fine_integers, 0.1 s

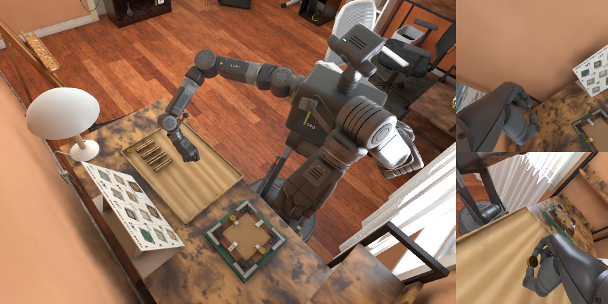R 329 -454 61, 0 0 -100, 0 100 0, 10, tips 18 29 107, 18 63 108, 7 45 63, -10 43 56, -22 42 51. L 581 34 621, 0 0 -100, -97 25 0, 6, tips 17 -32 106, 18 -62 108, 6 -43 74, -10 -41 66, -22 -39 59. Base. Camera 893 35 1145, -53 -27 -81, -56 82 8
32933,-45403,6123,-14,31376,35,1009,1776,2905,10653,1764,6344,10785,662,4483,6270,-1036,4304,5579,-2188,4191,5096,58089,3430,62066,-19240,24807,42,574,1719,-3202,10606,1772,-6213,10841,649,-4338,7433,-968,-4055,6633,-2165,-3865,5928,0,0,0

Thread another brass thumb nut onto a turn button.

35894,-40347,6185,-288,31384,52,0,1830,3327,10470,1869,5688,10514,662,4485,6261,-1058,4339,5554,-2120,4101,5174,58080,3435,62076,-19237,24803,40,559,1676,-3204,10658,1738,-6178,10831,646,-4342,7447,-970,-4061,6620,-2147,-3858,5927,-3,3,2
